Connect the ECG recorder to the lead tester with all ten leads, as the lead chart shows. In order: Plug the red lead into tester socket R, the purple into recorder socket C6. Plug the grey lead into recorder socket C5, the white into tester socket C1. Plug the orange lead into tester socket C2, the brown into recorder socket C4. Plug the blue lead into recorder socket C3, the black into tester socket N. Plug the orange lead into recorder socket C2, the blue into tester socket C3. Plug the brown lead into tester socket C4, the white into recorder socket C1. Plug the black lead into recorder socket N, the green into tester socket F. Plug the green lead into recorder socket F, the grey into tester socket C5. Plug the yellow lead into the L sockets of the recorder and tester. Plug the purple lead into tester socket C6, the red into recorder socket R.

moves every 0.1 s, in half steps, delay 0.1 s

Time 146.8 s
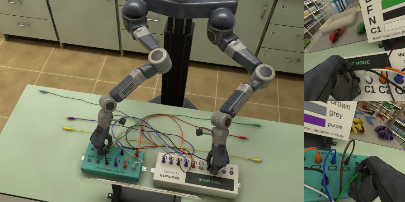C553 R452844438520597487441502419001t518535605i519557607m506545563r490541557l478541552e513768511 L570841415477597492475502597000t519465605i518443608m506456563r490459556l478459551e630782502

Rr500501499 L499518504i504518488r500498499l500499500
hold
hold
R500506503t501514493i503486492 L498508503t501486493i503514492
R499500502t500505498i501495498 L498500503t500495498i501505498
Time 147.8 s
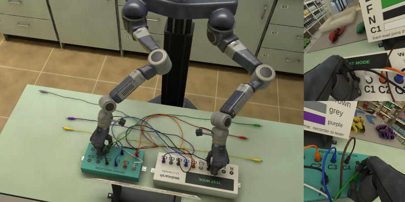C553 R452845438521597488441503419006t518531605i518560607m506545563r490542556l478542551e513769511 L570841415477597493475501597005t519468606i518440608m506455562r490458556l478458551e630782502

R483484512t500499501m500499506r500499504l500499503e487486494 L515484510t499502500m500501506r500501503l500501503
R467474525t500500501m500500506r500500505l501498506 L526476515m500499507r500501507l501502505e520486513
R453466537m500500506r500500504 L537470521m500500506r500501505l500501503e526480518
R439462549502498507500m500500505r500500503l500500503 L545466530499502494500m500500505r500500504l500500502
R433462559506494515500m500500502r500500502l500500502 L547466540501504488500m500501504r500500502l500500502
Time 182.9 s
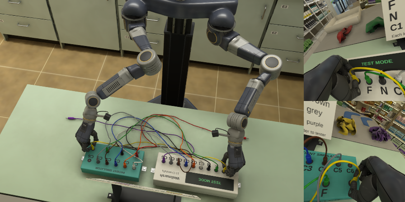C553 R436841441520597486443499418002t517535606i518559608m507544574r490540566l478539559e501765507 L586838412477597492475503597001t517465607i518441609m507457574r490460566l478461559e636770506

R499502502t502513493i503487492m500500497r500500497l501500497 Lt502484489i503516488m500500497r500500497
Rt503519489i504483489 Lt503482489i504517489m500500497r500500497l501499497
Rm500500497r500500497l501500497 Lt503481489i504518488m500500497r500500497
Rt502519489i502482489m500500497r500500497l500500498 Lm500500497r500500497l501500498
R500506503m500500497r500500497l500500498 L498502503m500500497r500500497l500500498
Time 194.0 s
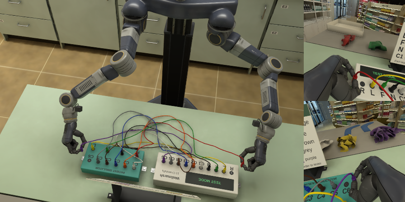C553 R426834432558572461443501418001t516535606i518558608m507545563r490543555l478542550e473766505 L603831414431569480474502597001t518465606i519442608m506455563r490458556l478459551e647796527

Rt502508496i501492495 L499498502
hold
hold
hold
hold
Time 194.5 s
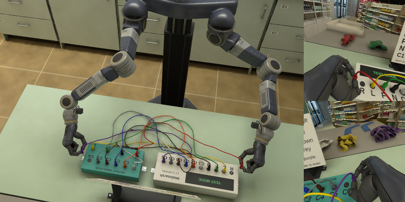C553 R427835431558572461443501418002t517535606i518558608m506546562r490543555l478542550e473767505 L602832413431570480474502596001t518465606i519442608m506455563r490457556l478459551e646797527

hold
hold
hold
R515500491498500499500 L480498497502500501500
R530502481497500498500 L462500490502500504500e490492477
R533506480497500498500 L460506489502500504500
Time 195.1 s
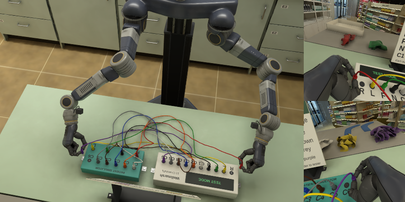C553 R428835430558571460443501418002t517535606i518558608m506546562r490543555l478542550e473767505 L601832413431569480474502596001t518465606i519442608m506455563r490457556l478459551e646797526

R524510486497500498500 L471508492502500504500
R515510491497500498500 L478512498500500503500
R508512496 L487512500
hold
hold
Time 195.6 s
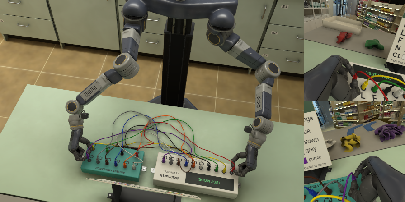C553 R434838426559569459443500418002t517535606i518558608m506546562r490543555l478542550e476770505 L593835411429567481474500597001t518465606i519442608m506455563r490457556l478459551e644797522

R500498503
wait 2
L499500504
R499500504502500501500
R499502504 L500502503
R500504503 L500502503
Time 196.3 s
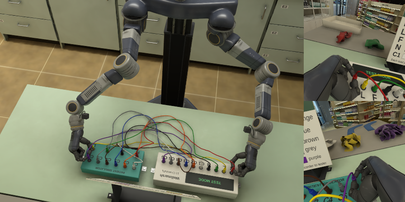C553 R434838426559570459443500418002t517535606i518558608m506546562r490543555l478542550e476770505 L593835411429567481474500597001t518465606i519442608m506455563r490457556l478459551e644798522

R500506503 L498504503
R499506502 L498506503
R499508502 L499508502
R499510504 L499510502
R500512503 L498512503i501509496
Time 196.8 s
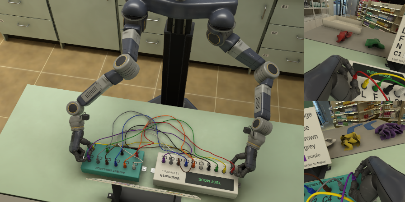C553 R434840426559570459443500418002t517535606i518558608m506546562r490543555l478542550e476771505 L593837411429567481474500596001t518465606i519442608m506455563r490457556l478459551e643799523

R500514503 L499514504501500498500t500489494i501511495
R500514503t501510495i502490495m500500501 L498514503t500487492i501512493
R500514503t501512494i503488494 L496514502t501485491i503514491
R502510501t501514492i503487492e494502501 L498512503t501483490i504516490
Rt501516491i500486491 Lt501482489i504518489
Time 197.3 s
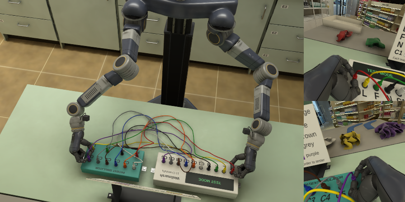C553 R434842426559570459443500418001t518535606i521557608m506546563r490543555l478542550e475773505 L593839411429568480474500596001t518464605i518442608m506455563r490457556l478459551e642800522

R502504501t502518490i498485490
R500506503502500501500t503518489i503482489
Li504518488
hold
Rt503518489i503483489 Li504517489
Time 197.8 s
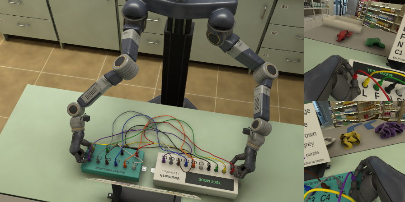C553 R434842426558570459443500418001t517535606i519558608m506546563r490543555l478542550e475772505 L593839411429568480474500596001t519464605i518442608m506455563r490457556l478459551e642800522

R500504503t501509495i501491495 L498506503t500491495i502509495
R500502503t500499500i501500500 L498502503t500501500i500501500
R500500503t500498500i500502500 L499500502t500502500i500498500
Rt500497501i500503500 Lt500503500i499497500
R500498503505500507500t500497501i500503500 L498496503501500493500e503478490
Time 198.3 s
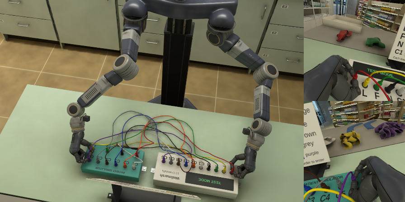C553 R434843426558570459443500418003t517534606i519558608m506546563r490543555l478542550e475772505 L593839411429568481474500597002t519465605i518442608m506455563r490457556l478459551e642800522

R502494501512500520500t500498500i500502500 L498494503505500481500
R502492501518500529500i499502500m500499505r500498504l500500503 L498492503508500473500i500499500m500501504r500501502l500500502
R502492501520500529500m500498507r500499503l500498503 L498492503508500471500t499500501i500499500m500500506r500502506l500501503
R500492500520500529500t501500500m500498507r500498507l501498504 L499494502508500471500t499501501m500500506l501502506
R501494498519500530500m500500506r500499504l501498505 L496496502508500471500m500500506r500501503
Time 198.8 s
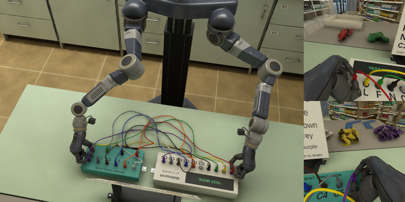C553 R434842426545584469443500418007t517531606i518562608m506544567r490542558l478542553e483771504 L594839411442580485474500596005t518467606i518438608m506456567r490459559l478459553e644789518

R502496501519500530500m500500504e536502503 L496494502509500469500m500501504r500500502l500500503
R502496501520500529500r500500502 L496494502509500469500m500501504r500500502l500500502e480448467
R500494500515500522500m500500502r500500502l500500502 L496494502508500471500m500500502l500500502
Rr500500502 L496496502508500471500r500500502
Rt501501500r500500502 L497496500505500478500m500500501r500500502
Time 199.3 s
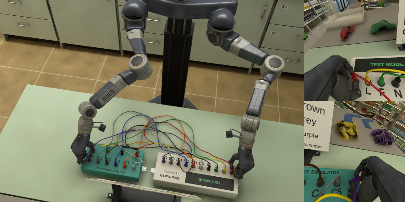C553 R433842426521597485443500418006t518532606i518562608m506543573r490541564l478540558e492771505 L594839411467594491474499596006t518468606i518438608m506457573r490459564l478461558e640775510

Rl501499501 L499496502501500488500l500500501
Rt500501500 Lr500500501
hold
R500498503i500499500r500500501 Lt500499500i500501500
Rt500504500i501495500 Lt500495500i501505500
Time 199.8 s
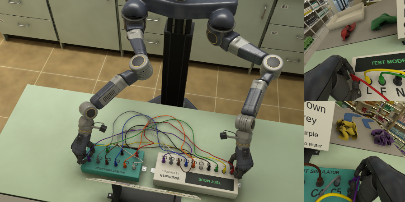C553 R433842426520597486443500418006t518532606i518562608m507544574r490541565l479539560e492772505 L594838411477597494474500596006t518468606i518438608m506457574r490459566l478461560e638772507

R500500503
Rt500502500i500495500 Li501505500
Rt500498500i500499500 Lt500499498i500504498
Rt500507496i501492496m500500498r500500498l500500498 Lt501491494i502510493m500500497r500500498l501500498
Rt502515491i503486491m500500497r500500497l500500497 Lt502484490i503516489r500500497
